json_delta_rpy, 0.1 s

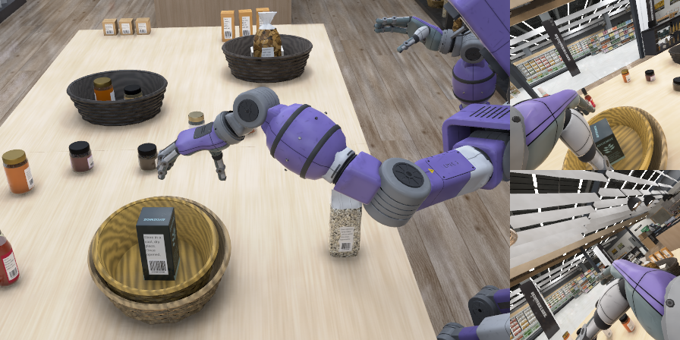R 509 -61 1185, 44 89 -11, 86 -38 34, 96, tips 15 -12 123, 21 106 124, 4 106 125, -13 107 122. L 507 637 1073, 26 -3 -96, -74 -65 -18, 96, tips 15 12 123, 21 -102 125, 4 -106 125, -12 -107 122. Camera -332 1287 1689, 61 -61 -51, -71 -70 -2

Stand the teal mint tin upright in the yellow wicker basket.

{"left": {"position": {"x": -5.4, "y": -5.1, "z": 2.2}}}
